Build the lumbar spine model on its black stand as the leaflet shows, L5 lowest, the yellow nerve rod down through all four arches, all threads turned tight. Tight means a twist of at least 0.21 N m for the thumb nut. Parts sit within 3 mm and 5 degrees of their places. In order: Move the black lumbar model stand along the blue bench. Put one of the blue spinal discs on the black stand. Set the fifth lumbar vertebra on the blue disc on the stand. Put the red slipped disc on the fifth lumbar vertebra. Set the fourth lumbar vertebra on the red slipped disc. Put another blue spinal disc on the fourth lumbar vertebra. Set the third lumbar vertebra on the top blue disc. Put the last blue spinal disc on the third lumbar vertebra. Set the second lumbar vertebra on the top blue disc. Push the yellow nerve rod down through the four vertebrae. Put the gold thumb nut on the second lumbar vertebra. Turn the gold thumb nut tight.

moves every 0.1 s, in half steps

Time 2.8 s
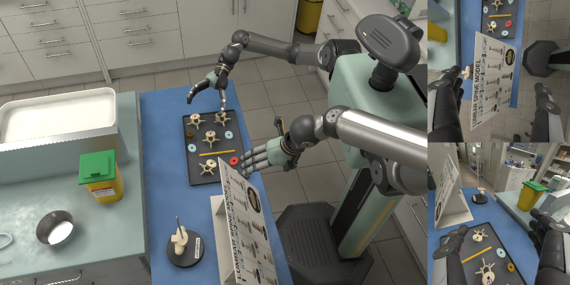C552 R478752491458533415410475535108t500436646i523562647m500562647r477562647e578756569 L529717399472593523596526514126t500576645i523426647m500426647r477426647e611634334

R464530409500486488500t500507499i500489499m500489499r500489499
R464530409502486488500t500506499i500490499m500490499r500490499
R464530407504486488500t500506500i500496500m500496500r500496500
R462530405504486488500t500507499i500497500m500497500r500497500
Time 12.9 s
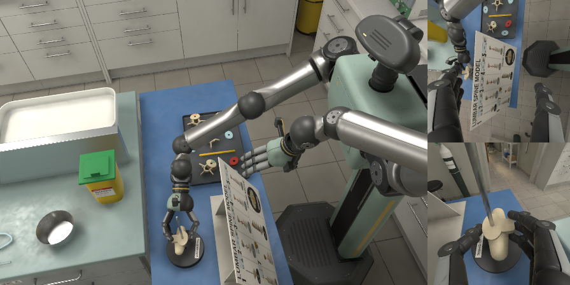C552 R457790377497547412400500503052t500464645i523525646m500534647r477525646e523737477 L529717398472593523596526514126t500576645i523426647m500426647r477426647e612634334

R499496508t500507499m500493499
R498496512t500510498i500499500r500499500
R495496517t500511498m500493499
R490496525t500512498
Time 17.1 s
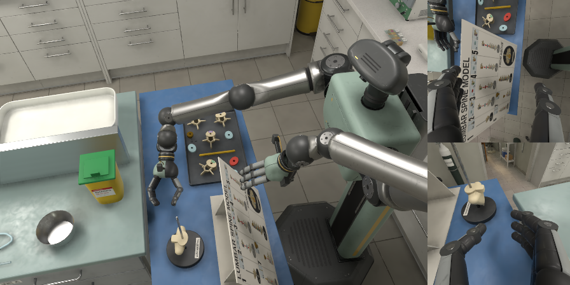C552 R442790411497547412400500504044t500468645i523530647m500530647r477531646e515741492 L529735398472593523596526514126t500576645i523426647m500426647r477426647e612652334

hold
hold
hold
R513502492t500497500i500503500m500503500r500502500
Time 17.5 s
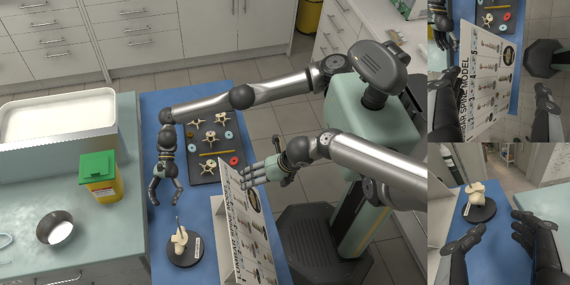C552 R442789411497547412400500504045t500468645i523530647m500530647r477531646e515742493 L529736398472593523596526514126t500576645i523426647m500426647r477426647e612652334

R523502485498500500500t500494500i500507500m500506500r500506500
R534504475494500501500t500491500i500510500m500509500r500509500e513564532
R544504466492500501500t500489500i500511500m500511500r500511500e519568531
R549506461492500501500t500488500i500511500m500512500r500511500e523564518
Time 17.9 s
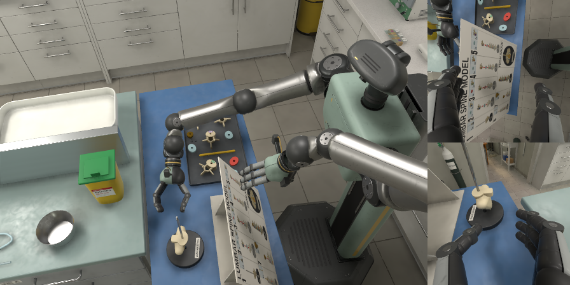C552 R449791404497543410400500504064t500459645i523540647m500540647r477541647e519755499 L529736398472593523596526514126t500576645i523426647m500426647r477426647e612652334

R547504461492500501500r500508500
R545508461492500501500t500494500 L502498500
R539508462492500501500
R528508464
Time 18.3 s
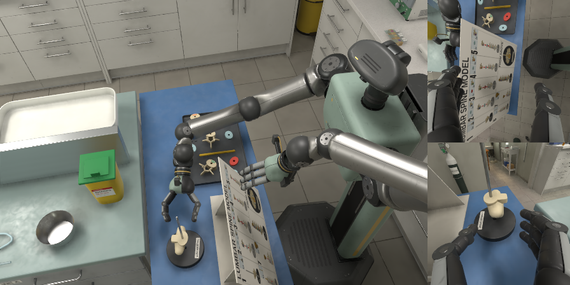C552 R458793395497539408400500504077t500452645i523546647m500547647r477546647e524766500 L529736398472593523596526514126t500576645i523426647m500426647r477426647e612652334

R518506462496500499500
R510504463
R506504464
R502500464
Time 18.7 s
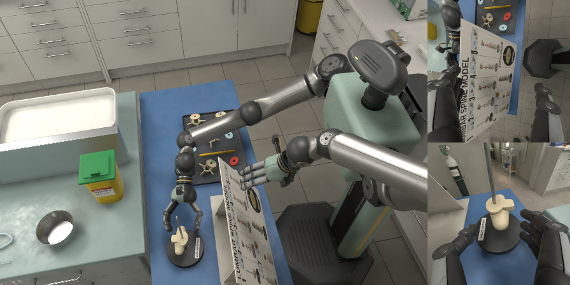C552 R459794387497538407400500504077t500452645i523546647m500547647r477546647e524766494 L529736398472593523596526514126t500576645i523426647m500426647r477426647e612652334

R501502466
R501502470
R502502472
R501500478
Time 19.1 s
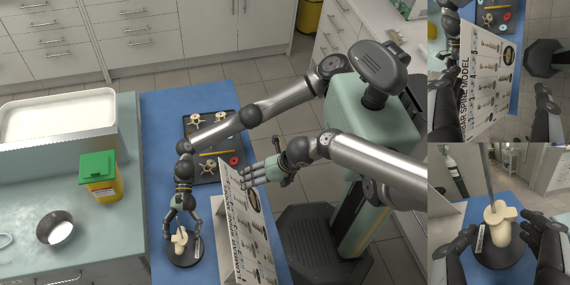C552 R459795380497538407400500503077t500452645i523546647m500547647r477546647e524763487 L529736398472593523596526514126t500576645i523426647m500426647r477426647e612652334

R501498482
R502498490
R503498494
hold
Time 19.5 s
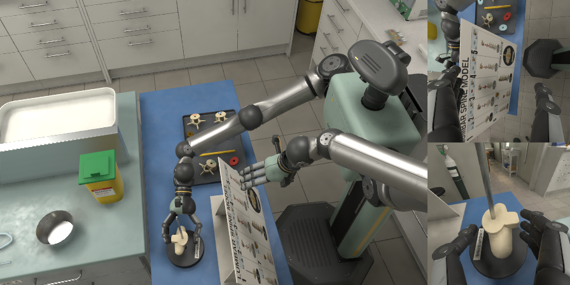C552 R458795377497538407400500504077t500452645i523546647m500547647r477546647e523762484 L529736398472593523596526514126t500576645i523426647m500426647r477426647e612652334

R504498503
Rt500502500i500499500m500499500r500498500
Rt500506500i500495500m500495500r500495500
Rt500509500i500492500m500492500r500491500
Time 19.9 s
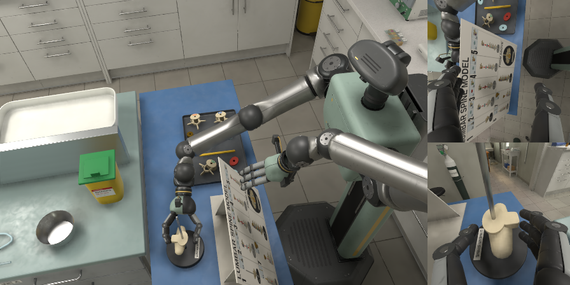C552 R459795377497538407400500504072t500455645i523544647m500544647r477544647e524762484 L529736398472593523596526514126t500576645i523426647m500426647r477426647e612652334

Rt500511500i500490500m500490500r500489500
Rt500511500i500489500m500489500r500488500
Rt500511500i500497500m500488500r500488500
Rt500512500i500501500m500488500r500488500
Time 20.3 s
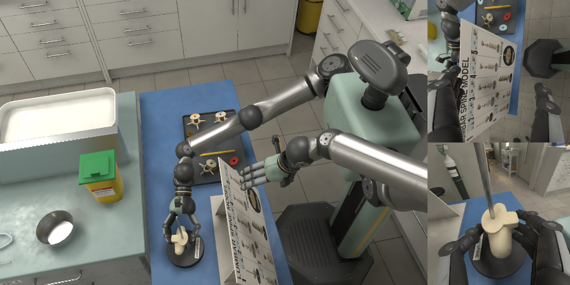C552 R458795377497538407400500504047t500467645i523538647m500531647r477530647e524762484 L529736398472593523596526514126t500576645i523426647m500426647r477426647e612652334

Rt500512500m500488500r500488500
Rt500512500m500488500r500500499
Rt500502499i500498499m500498499r500498499
Rt500508497i500493499m500494498r500493498
Rt500517493i500488498m500488496r500486497
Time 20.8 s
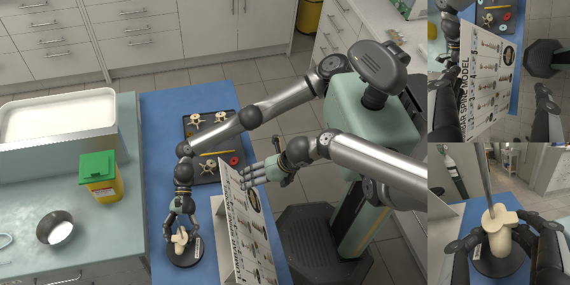C552 R458795377496538407400500504034t500475645i523538647m500527647r477528647e524762484 L529736398472593523596526514126t500576645i523426647m500426647r477426647e612652334

Rt500523490i500485498m500485495r500484496
Rm500485495
Rt500524490i500484497m500483495r500482495
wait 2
R506494503
R508492503
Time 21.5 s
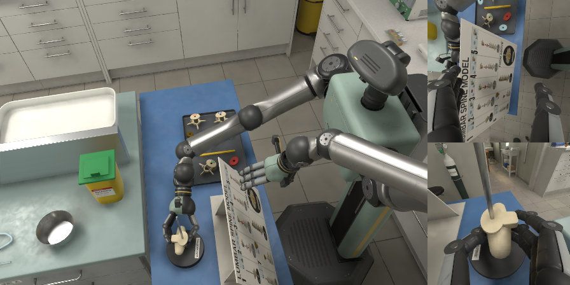C552 R458795377496538408400499504031t500476644i523536646m500525647r477526646e524762484 L529736398472593523596526514126t500576645i523426647m500426647r477426647e612652334

R508486503
R506482503
R506476503
R508472503
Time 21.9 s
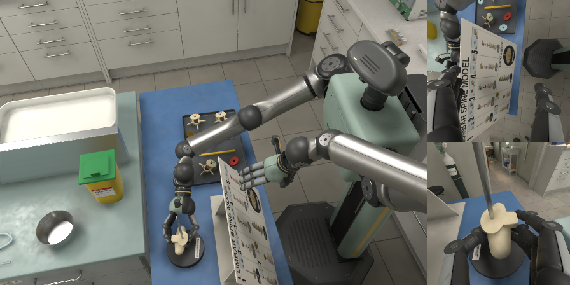C552 R458795377496539408400500504031t500476644i523536646m500525647r477526646e524762485 L529736398472593523596526514126t500576645i523426647m500426647r477426647e612652334

R506466501
R504462501m500485496r500484496
R504464501
R504472503
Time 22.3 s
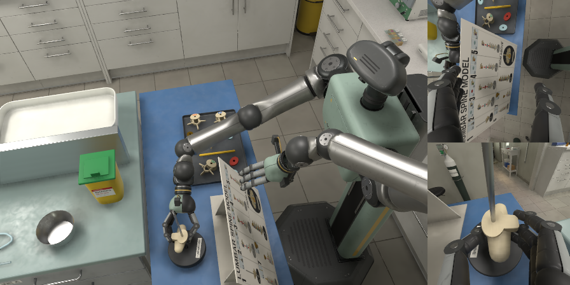C552 R459792377497539408400500504031t500476644i523533646m500525647r477524646e523762485 L529736398472593523596526514126t500576645i523426647m500426647r477426647e612652334

R503472505
hold
R503480507
hold
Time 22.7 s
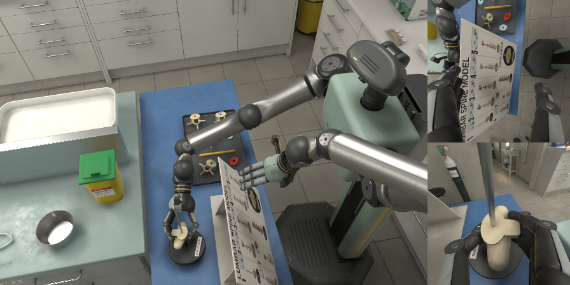C552 R458791377497538408400500504031t500477644i523524645m500525647r477524646e523762486 L529736398472593523596526514126t500576645i523426647m500426647r477426647e612652334

hold
hold
R506484503
R503482505
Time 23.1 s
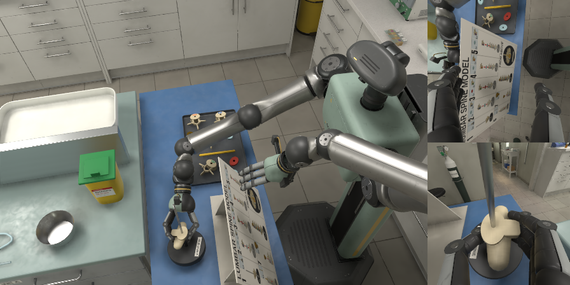C552 R458790377497538408400500504031t500477644i523524645m500525647r477524646e523762486 L529736398472593523596526514126t500576645i523426647m500426647r477426647e612652334

hold
R505486505
hold
hold
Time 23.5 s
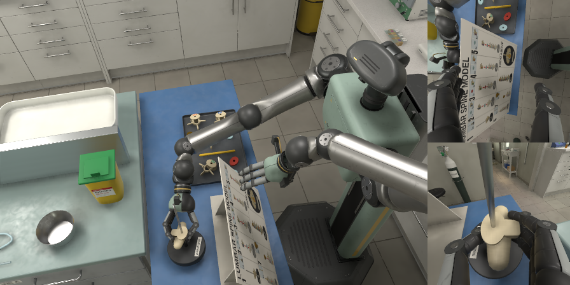C552 R458790377497538408400500504031t500477644i523524645m500525647r477524646e523762486 L529736398472593523596526514126t500576645i523426647m500426647r477426647e612652334

R503486507
R503486509500498500500
R502484512502498500500
R501484516504498501500
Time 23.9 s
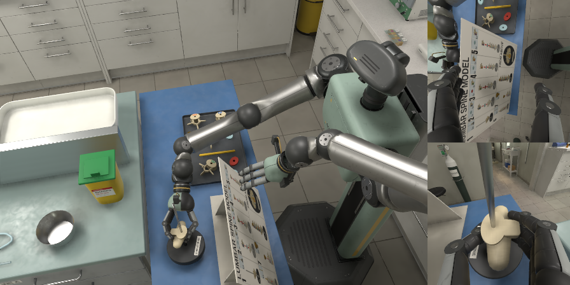C552 R458789378497539408400499503031t500477644i523524645m500525647r477524646e523760486 L529736398472593523596526514126t500576645i523426647m500426647r477426647e612652334

R496484524504496501500
R493484529506496503500
R491484533506496503500
R490484537506494503500
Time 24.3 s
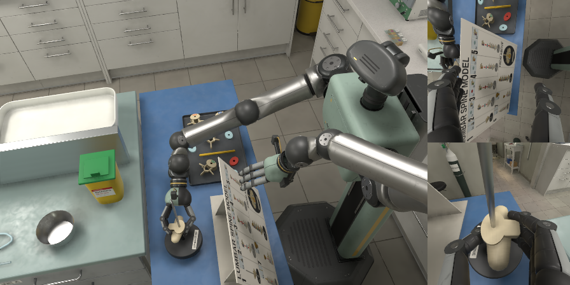C552 R455789383500543410400497499031t500477644i523524644m500525647r477524646e521756486 L529736398472593523596526514126t500576645i523426647m500426647r477426647e612652334

R485484542508496503500
R484482548508496503500
R484484552506496503500
R481484554504496503500
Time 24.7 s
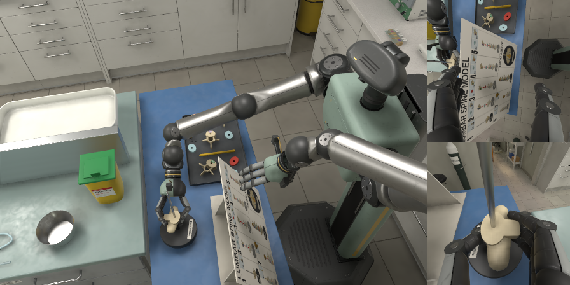C552 R451789392501547412400495496031t500477644i523524644m500525647r477524647e518749488 L529736398472593523596526514126t500576645i523426647m500426647r477426647e612652334

R481484558504496503500e488440488
R480484560504498501500e489442490
R482484564504500501500e490450496
R481480568e494458501
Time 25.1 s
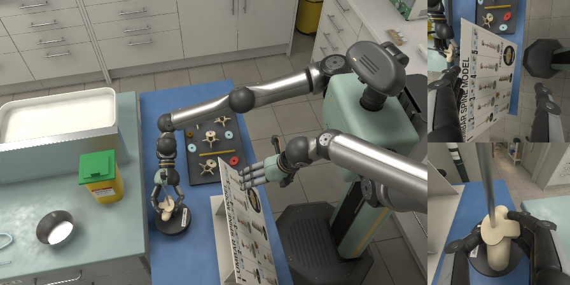C552 R445789404502549413400494495031t500477644i523523644m500525647r477524647e515739487 L529736398472593523596526514126t500576645i523426647m500426647r477426647e612653334

R483480570502498502500
R487482569
R491482569
R493482568
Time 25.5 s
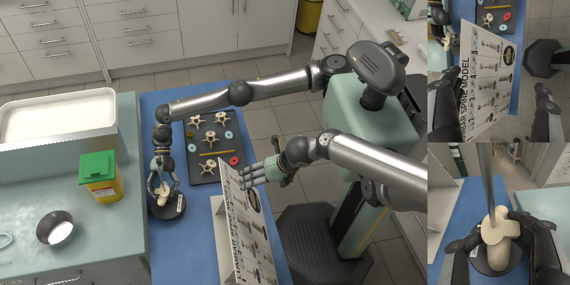C552 R440789418502550413400493493031t500477644i523523644m500525647r477524647e514735491 L529736398472593523596526514126t500576645i523426647m500426647r477426647e612653334

R493484568500500500500
R493484568
R495484568
R498484566
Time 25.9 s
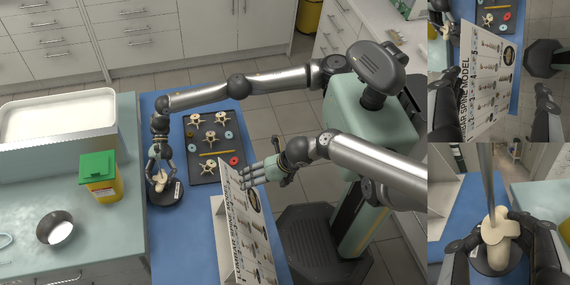C552 R437789432502550414400493493031t500477644i523523644m500525647r477524647e513734498 L529736398472593523596526514126t500576645i523426647m500426647r477426647e612653334

R500486563
R501486559
R501488557
R501488557
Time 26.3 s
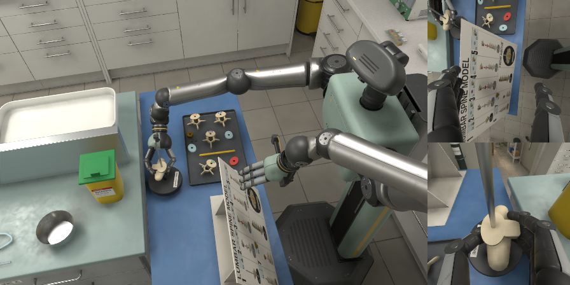C552 R435789445502550414400493493031t500477644i523523644m500525647r477524647e513733505 L529736398472593523596526514126t500576645i523426647m500426647r477426647e612653334

R504488553
R504488549
R505490545
R505490543
